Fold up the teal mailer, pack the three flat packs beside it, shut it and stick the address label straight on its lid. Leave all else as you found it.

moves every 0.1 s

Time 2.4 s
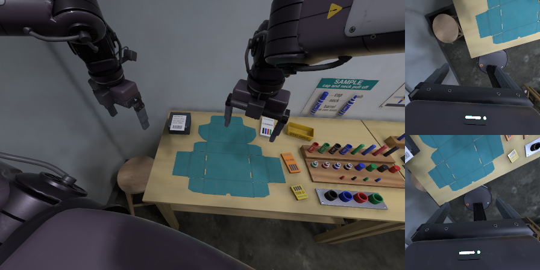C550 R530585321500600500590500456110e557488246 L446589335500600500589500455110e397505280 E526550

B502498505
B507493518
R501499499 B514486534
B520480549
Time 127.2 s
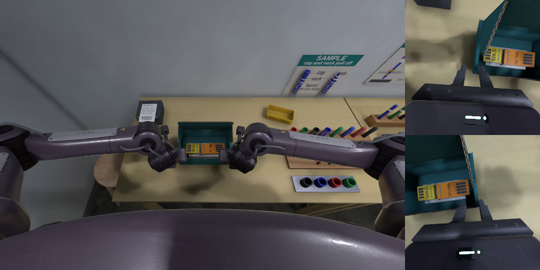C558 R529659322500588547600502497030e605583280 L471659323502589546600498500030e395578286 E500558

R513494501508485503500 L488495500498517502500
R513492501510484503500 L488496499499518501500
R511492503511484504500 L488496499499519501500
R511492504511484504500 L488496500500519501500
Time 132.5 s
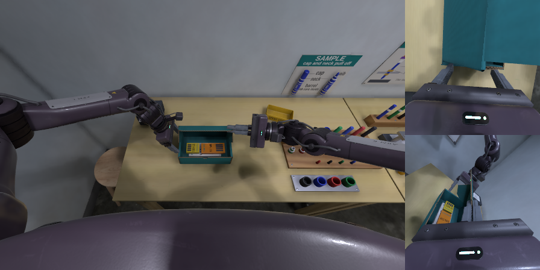C558 R522627333404516521500421561002e622565267 L473664341536593500499500400090e399566296 E500558

R500505499520500501500e498505502
R500505499520500500500
R500505500519500500500
R500505500519500500500
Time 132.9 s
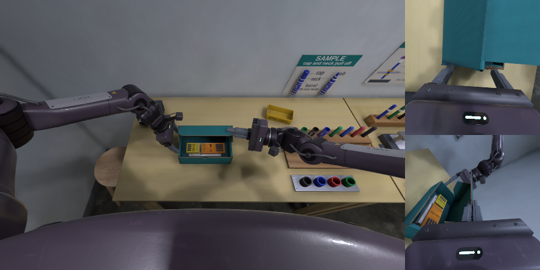C558 R522629332404510525500407536002e621567268 L473664341536593500499500400090e399566296 E500558

R500505500519500501500
R500505501519500501500
R500505501519500500500
R500505501519500500500
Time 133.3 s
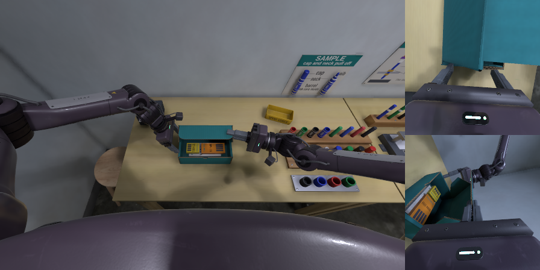C558 R522631332404502527500400508002e620570269 L473664341536593500499500400090e399566296 E500558

R500505501520500500500
R500505502520500500500
R500505502519500500500
R500505502519500500500
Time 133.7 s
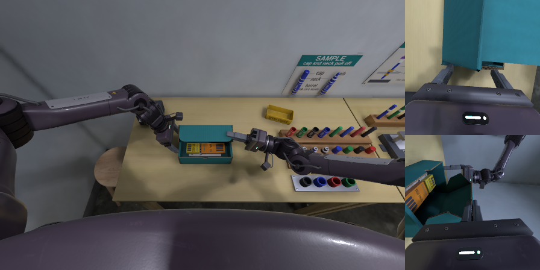C558 R522633332404495526499402480002e617575271 L473664341536593500499500400090e399566296 E500558

R500505502519500501500
R500505503519500500500
R500504503519500500500e489512508
R500504503517500500510
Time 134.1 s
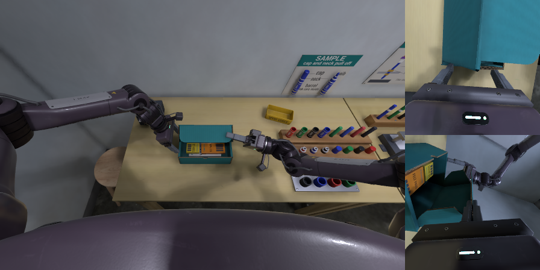C558 R522636333404488524499411454002e613581273 L473664341536593500499500400090e399566296 E500558

R500500501504500500500
R500496498490500501520
R500496498483500500500
R500498499481500499512
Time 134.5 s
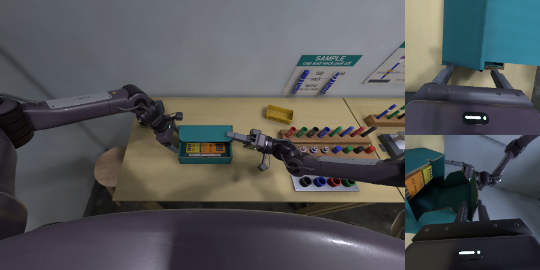C558 R522634333404491526500406466029e614579273 L473664341536593500499500400090e399566296 E500558

R501497500480500500500
R503497499480499500509
R510495497481499500500
R517494495481500500500
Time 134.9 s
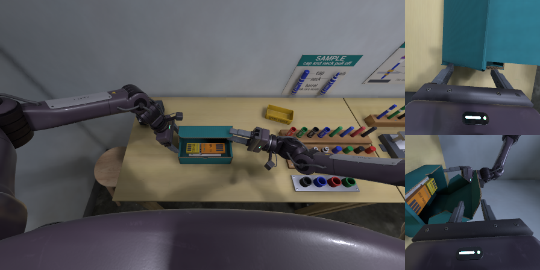C558 R525632331404499527500400496041e619573269 L473664341536593500499500400090e399566296 E500558

R521494495481500500500
R521494496482501500540
R514496499484504496540
R505499501487507492540
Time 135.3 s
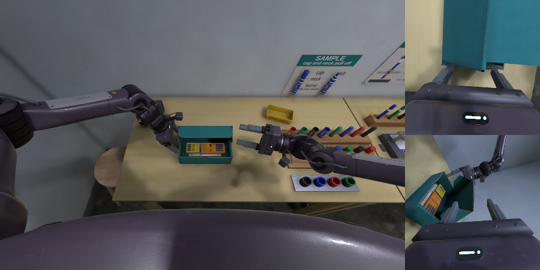C558 R532629330405510530497402521076e624566262 L473664341536593500499500400090e399566296 E500558

R501500502488509490536
R502500502489509489500
R502500502489509489500
R501500502488509489500
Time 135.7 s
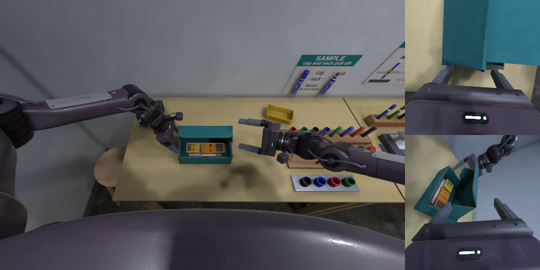C558 R533629330413530540486409539105e627559255 L473664341536593500499500400090e399566296 E500558

R501500502488509489500
R501500502489510490500
R501501502489510490500
R501500503488509490500
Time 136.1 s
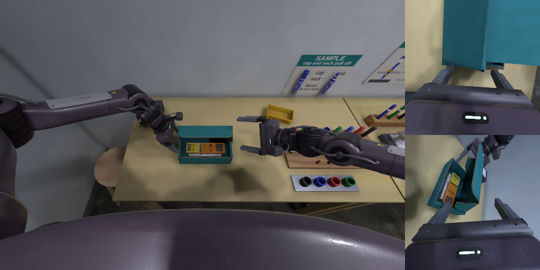C558 R534629330426550544480420557105e629556251 L473664341536593500499500400090e399566296 E500558

R500500503488509489500
R499500502489509489500e498494511
R499500502489509490500
R499500502488509490500
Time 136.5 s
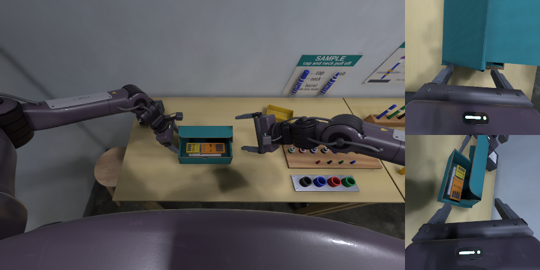C558 R534629330441569543478435573105e628554255 L473664341536593500499500400090e399566296 E500558

R495501502488509489500
R491501503488509489500
R486500502488509490500
R484500502489510490500
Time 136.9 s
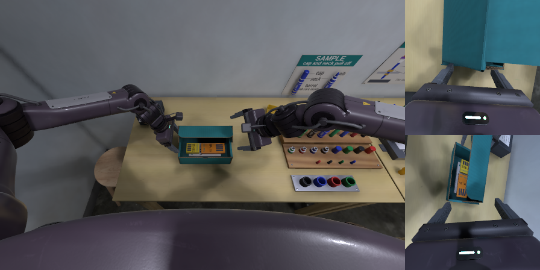C558 R529629331459583537480452586105e623552269 L473664341536593500499500400090e399566296 E500558

R483500502489510489500
R482500502488509489500
R481500503488510489500
R482500502488510489500e455485541
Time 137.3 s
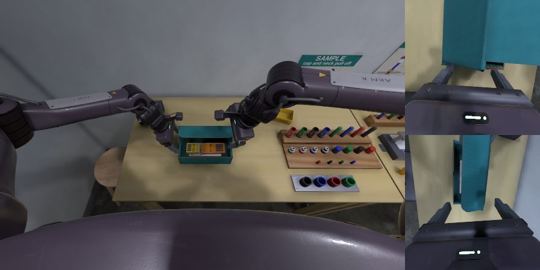C558 R521629332478594526487471595105e607547290 L473664341536593500499500400090e399566296 E500558

R484501501488509490500
R486500501488509490500
R488500501489510489500e456489524
R492500501490509490500e458484518
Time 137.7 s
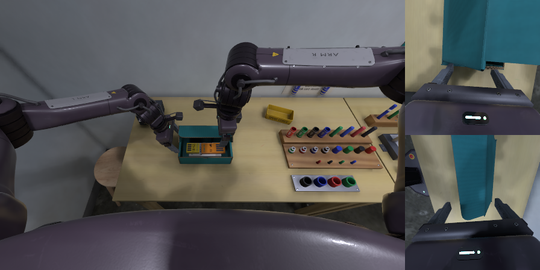C558 R515629331496599511498489599105e588542303 L473664340536593500499500400090e399566295 E500558

R496500501493505494500e475488509
hold
R502501501
hold
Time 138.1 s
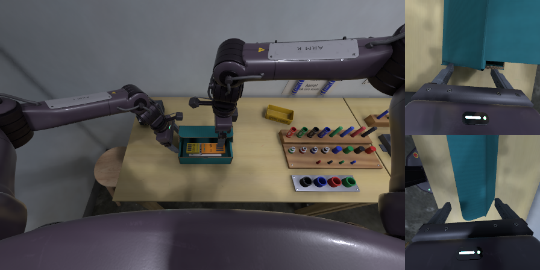C558 R515628332500600506501494600105e581539305 L473663341536593500499500400090e399566296 E500558

hold
hold
R500501502
hold
R501501502
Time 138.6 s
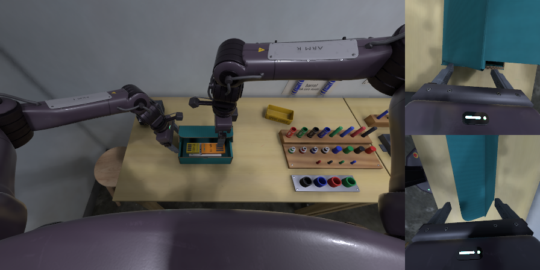C558 R515629332500600507500493600105e581539306 L473663341537593500499500400090e399566296 E500558

hold
hold
R493519491501500500500e492500503
R486537482503500500500e482508507
R484539481505500500500e484515507
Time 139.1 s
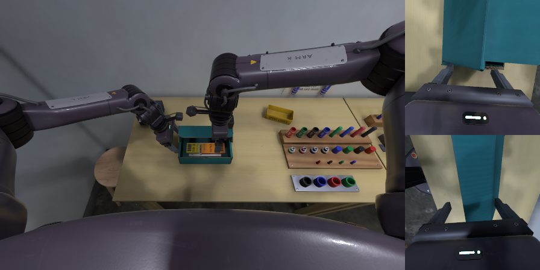C558 R512637328500600509500491600105e578541307 L473664341536593500499500400090e399566296 E500558

R486533483506500500500e484517506
R488530485506500500500
R488528488506500500500e486523505
R490526491505500500500
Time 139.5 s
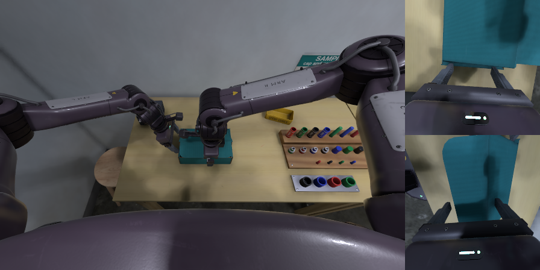C558 R506650322501598519501481598105e571549309 L473664341537593500499500400090e399566296 E500558

R491522495504500501500
R494515503
R497509509500499500500
R500505511500499500500
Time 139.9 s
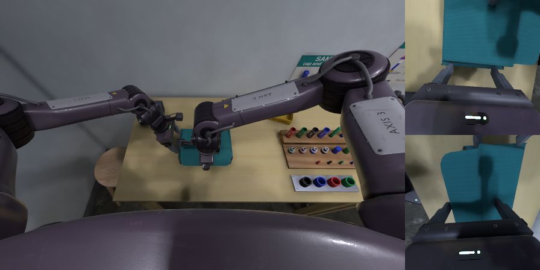C558 R503657322500597523501477597105e567554310 L473664341537593500499500400090e400566296 E500558

R501502510501500500500
R501500512502500500500
R501500517503500500500
R501501519 L498518497
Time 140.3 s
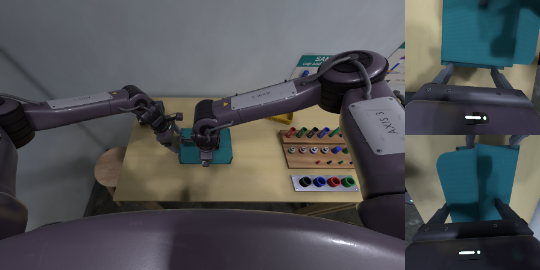C558 R503657327500596526500474596106e567554310 L473664341536593500499500400090e400566296 E500558

R501502519499500500500 L499518496
R501503519497500500500
R501505520494501500500 L499518495
R501506519492501500500
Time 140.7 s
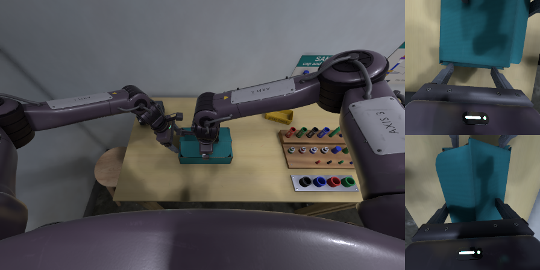C558 R503657334500597524500476597107e567554310 L473664341536593500499500400089e399566296 E500558

R501506516491500500500
R501506510493500500500
hold
hold
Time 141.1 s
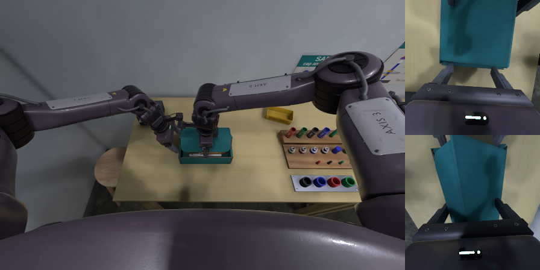C558 R503658338500598518500482598106e566555310 L473664341537593500499500400089e399566296 E500558

hold
hold
R501502503497500500500
R500503506496500500500
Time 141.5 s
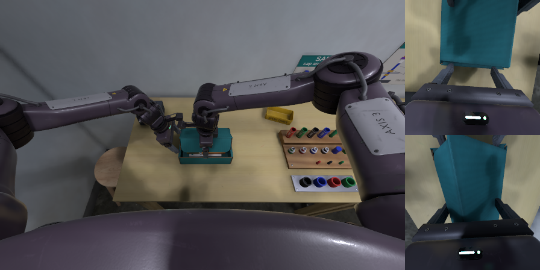C558 R503658338500599516500484599106e566555310 L473664340537593500499500400089e399566295 E500558

R500506505492500500500
R500507501488500500500
R500508497488500500500
R501508493490500500500
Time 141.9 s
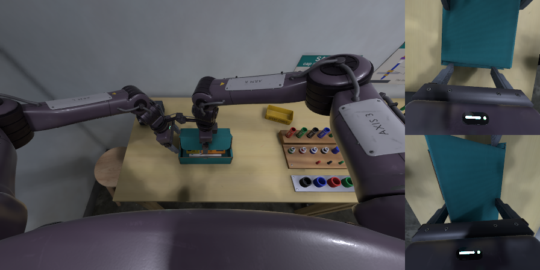C558 R503659340500600506500494600107e563556310 L473664340537593500499501400089e399566295 E500558

R501509491491500500500
R501510489491500500503
R502511484e497505500
R502511478493499500500e500504500
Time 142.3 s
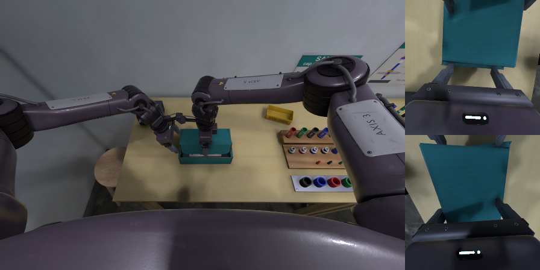C558 R502660338500600502501498600108e562557310 L473664340537593500499500400089e399566295 E500558

R502510474
R501510472 L498518495
R501507479494500500500
R501505487
